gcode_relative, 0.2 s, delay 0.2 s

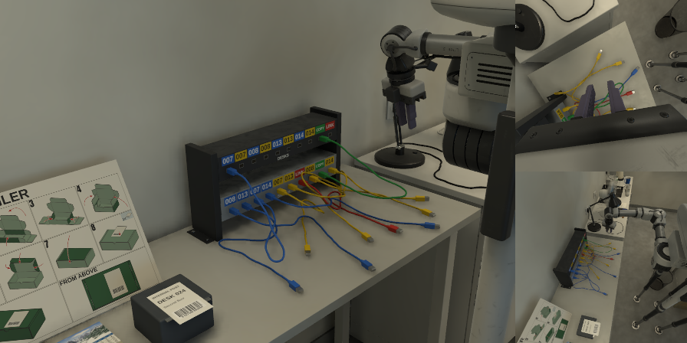R 626 -353 1014, -4 -24 -97, -98 21 -1, 24. Camera -183 848 1457, 71 -60 -38, -65 -76 -3

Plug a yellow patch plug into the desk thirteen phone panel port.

G91 G1 X-18.5 Y-4.2 Z-13.6 A0.3 B-0.5 C-13.4 S23.9
